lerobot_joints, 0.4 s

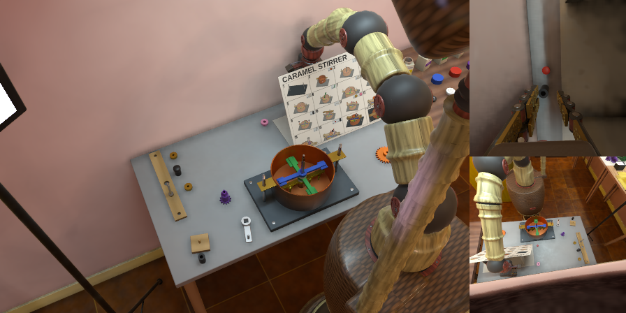R joints 25 52 25 56 2 41 77, 731 -313 859, 10 -2 -99, -97 22 -10, 35. Torso joints 313. Camera -149 565 2067, 52 -31 -79, -59 -81 -7
{"j1.pos": 24.6, "j2.pos": 52.0, "j3.pos": 24.9, "j4.pos": 56.3, "j5.pos": 2.0, "j6.pos": 40.8, "j7.pos": 76.6, "grip.pos": 27, "t1.pos": 312.9}

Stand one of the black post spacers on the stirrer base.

{"j1.pos": 24.5, "j2.pos": 53.4, "j3.pos": 24.4, "j4.pos": 55.1, "j5.pos": 2.0, "j6.pos": 41.1, "j7.pos": 76.7, "grip.pos": 27, "t1.pos": 312.9}
